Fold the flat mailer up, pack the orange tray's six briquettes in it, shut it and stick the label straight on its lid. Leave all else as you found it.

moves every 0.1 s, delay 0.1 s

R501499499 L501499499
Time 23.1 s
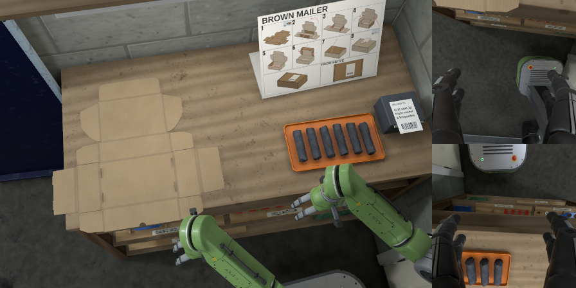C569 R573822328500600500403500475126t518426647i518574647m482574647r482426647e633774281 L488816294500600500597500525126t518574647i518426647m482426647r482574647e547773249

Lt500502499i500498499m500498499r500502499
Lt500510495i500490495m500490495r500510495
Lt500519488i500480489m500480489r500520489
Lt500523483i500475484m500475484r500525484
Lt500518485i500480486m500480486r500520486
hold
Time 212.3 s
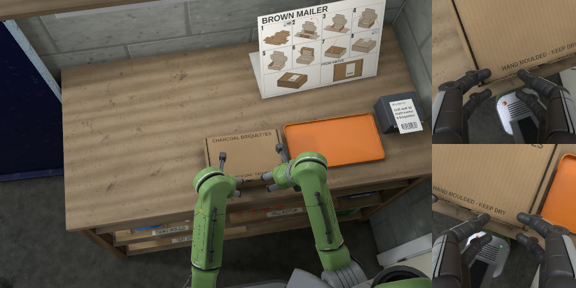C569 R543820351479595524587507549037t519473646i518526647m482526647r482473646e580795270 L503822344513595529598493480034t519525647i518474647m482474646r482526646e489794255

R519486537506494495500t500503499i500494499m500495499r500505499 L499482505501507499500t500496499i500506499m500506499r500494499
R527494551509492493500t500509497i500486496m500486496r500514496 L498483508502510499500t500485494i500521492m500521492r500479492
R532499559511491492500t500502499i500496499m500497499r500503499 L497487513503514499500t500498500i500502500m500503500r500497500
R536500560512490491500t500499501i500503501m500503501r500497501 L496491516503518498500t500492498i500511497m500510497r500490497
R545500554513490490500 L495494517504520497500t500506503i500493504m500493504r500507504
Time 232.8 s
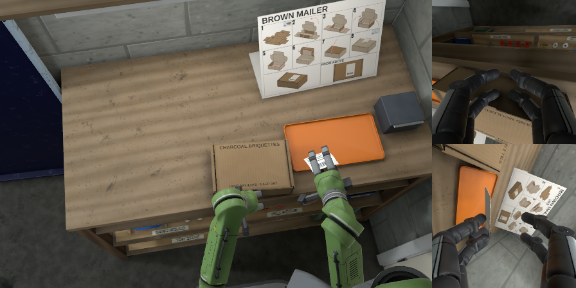C569 R572790351502555583454426550053t518466646i518534647m482534647r482466646e588808246 L522834335527592529405530492014t519515647i518485647m482485647r482515647e490811250

L497498519
L499490506
L501480494r500500501
R500499499r500500501 L501469489
L501462492
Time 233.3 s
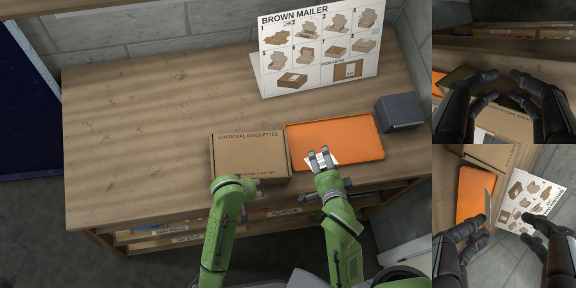C569 R572790352502555583454426550053t518466646i518534647m482534647r482466646e588808246 L522831342527592529405530492014t519515647i518485647m482485647r482516646e491808257

L500463496e502485510
L500470499500500500500e502487511
L500483501
L500494500
Rr500500499
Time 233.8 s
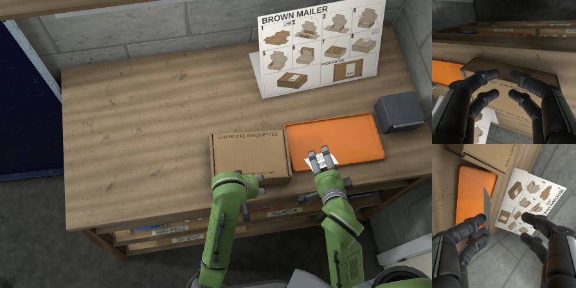C569 R572790352502555583454426550053t518466646i518534647m482534647r482466647e588807245 L522815340527592530405530491014t519515647i518485647m482485647r482515647e492802260

hold
L499499500499499500500
L494497505496494498500
L488494512492486495500
L481491519487478492500
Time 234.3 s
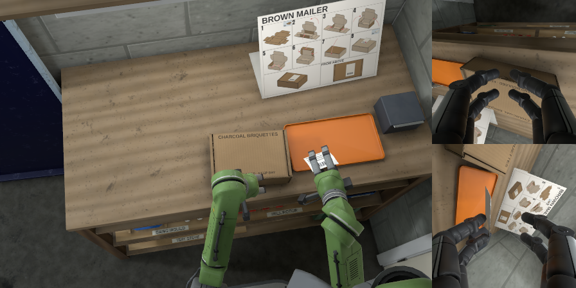C569 R572790351502555583454426550053t518466646i518534647m482534647r482466646e588808245 L521815341527592528406531488014t519515647i518485647m482485647r482515647e492800261

L476488524482472490500
L473487527480468488500
R498500499501500500500 L473487529480467488500
R488500502503501502500 L477490529481469489500
R476501505506503503500 L482492530482470490500
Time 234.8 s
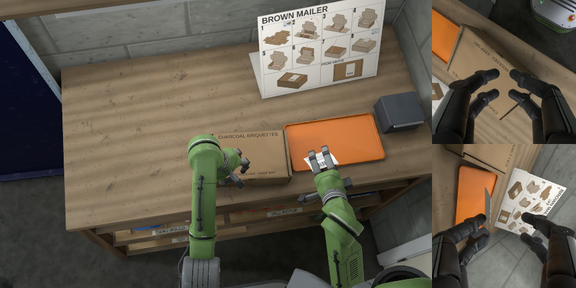C569 R571790352502555584454426550053t518466646i518534647m482534647r482466646e589808245 L509809353533593514431534436014t519515647i518485647m482485647r482515647e488785275

R465502508508506505500 L487496531482470490500
R458502510510507506500 L490498533483470490500e489481533
R455503511511507507500r500501500 L492499533483470490500
R455503511511507507500 L492499532484471490500
R455503510511507506500 L494498527487476492500
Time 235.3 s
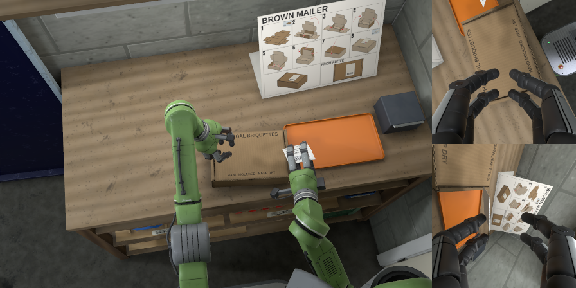C569 R554791356507543590466416543053t518466646i518534647m482534647r482466646e588812252 L503807369546589504480514403014t519515647i518485647m482485647r482515647e482771293

R456505510510506506500 L496499519490482494500
R461508509507504505500 L498500510495490497500
R468511508504502503500
R474512506
R479512505r500500501 L502499498501500500500
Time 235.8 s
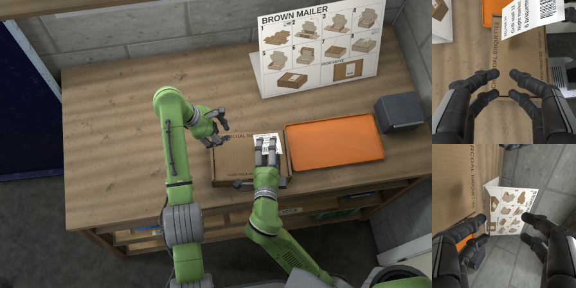C569 R533795362513531594478408533053t518466646i518534647m482534647r482466646e578814261 L500807378553585503507499400014t519515647i518485647m482485647r482515647e478766301

R488508503
Rr500499500 L501500499
hold
R501499499
hold
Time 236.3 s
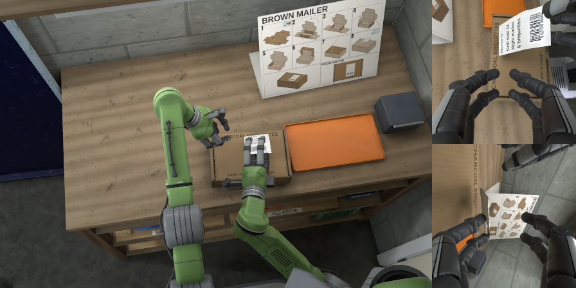C569 R527798364512530594478408533053t518466646i518534647m482534647r482466647e575814263 L501807378553585504507500400014t519515647i518485647m482485647r482515647e479766300

hold
R501499499
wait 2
Rr500501500
R501499499501500500500
hold
R501503499500500503500 L507499500
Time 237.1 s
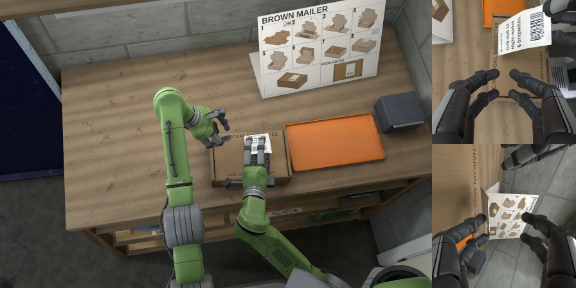C569 R527798364512530595478408532053t518466646i518534647m482534647r482466647e575814263 L501807378553585504507500400014t519515647i518485647m482485647r482515647e479766300

R502508498499501507500 L518498502
R503514498500501508500 L533497504
R503518497501501505500 L546496505
R502520495502501501500 L552496506
R501520492504500500500 L552496506
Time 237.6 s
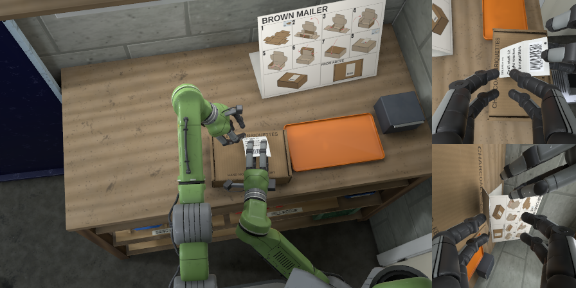C569 R528804363511531595486406532053t518466646i518534647m482534647r482466647e577815261 L515806381553585503507500400014t519515647i518485647m482485647r482515647e484766302

R501519491505500499500 L543501504
R501517490506500499500 L530511500
R500513492 L516521496
R499507495502500500500 L506527493
L501527493
